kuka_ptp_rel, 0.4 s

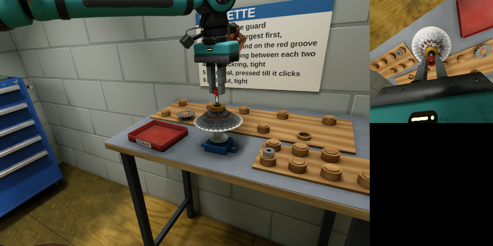R joints 0 9 84 0 87 -23, 751 0 188, 0 0 -100, -40 92 0, 20. Base. Camera 473 -503 351, 30 86 -41, 93 -37 -10

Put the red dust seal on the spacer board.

PTP_REL {A1 2.11, A2 3.77, A3 -4.88, A4 0.01, A5 1.14, A6 -2.11}
GRIP(10.1)
